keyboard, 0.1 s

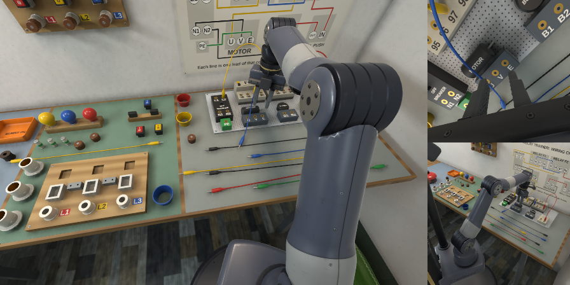R 167 451 528, -4 100 -9, 93 0 -38, 32. Base. Head 20 52. Camera 545, 0 79 61, 100 0 0

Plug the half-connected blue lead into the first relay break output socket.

> a7 f1 s10 k4 e2 j2 z3
